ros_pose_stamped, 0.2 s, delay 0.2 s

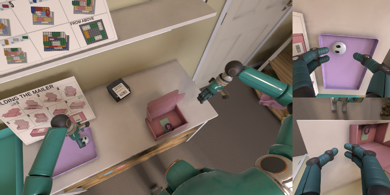R 420 -320 160, -2 34 -94, -2 94 34, 15, tips 0 -17 146, 12 15 146, -12 15 146. L 527 377 72, -1 0 -100, -100 -3 1, 56, tips 0 37 135, 12 -36 136, -12 -36 136. Base. Camera 185 129 891, 45 -19 -87, -41 -91 -1
right_pose: {position: {x: 0.4197, y: -0.3199, z: 0.1603}, orientation: {x: 0.012, y: -0.984, z: -0.175, w: 0.007}}
right_gripper: {position: 0.0149}
right_thumb: {thumb_x: 0.0000, thumb_y: -0.0166, thumb_z: 0.1458}
right_index: {index_x: 0.0115, index_y: 0.0153, index_z: 0.1464}
right_middle: {middle_x: -0.0115, middle_y: 0.0155, middle_z: 0.1465}
left_pose: {position: {x: 0.5274, y: 0.3769, z: 0.0721}, orientation: {x: 0.718, y: -0.696, z: -0.004, w: 0.001}}
left_gripper: {position: 0.0563}
left_thumb: {thumb_x: 0.0000, thumb_y: 0.0371, thumb_z: 0.1352}
left_index: {index_x: 0.0115, index_y: -0.0363, index_z: 0.1362}
left_middle: {middle_x: -0.0115, middle_y: -0.0362, middle_z: 0.1365}
base: {forward: 0.0000, left: 0.0000, turn_left: 0.000}

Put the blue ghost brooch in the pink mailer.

right_pose: {position: {x: 0.4200, y: -0.3195, z: 0.1599}, orientation: {x: 0.012, y: -0.984, z: -0.175, w: 0.007}}
right_gripper: {position: 0.0150}
right_thumb: {thumb_x: 0.0000, thumb_y: -0.0169, thumb_z: 0.1459}
right_index: {index_x: 0.0115, index_y: 0.0151, index_z: 0.1465}
right_middle: {middle_x: -0.0115, middle_y: 0.0158, middle_z: 0.1466}
left_pose: {position: {x: 0.5308, y: 0.3823, z: 0.0575}, orientation: {x: 0.788, y: -0.615, z: -0.003, w: -0.002}}
left_gripper: {position: 0.0561}
left_thumb: {thumb_x: 0.0000, thumb_y: 0.0369, thumb_z: 0.1352}
left_index: {index_x: 0.0115, index_y: -0.0362, index_z: 0.1363}
left_middle: {middle_x: -0.0115, middle_y: -0.0361, middle_z: 0.1366}
base: {forward: -0.0002, left: -0.0001, turn_left: 0.000}
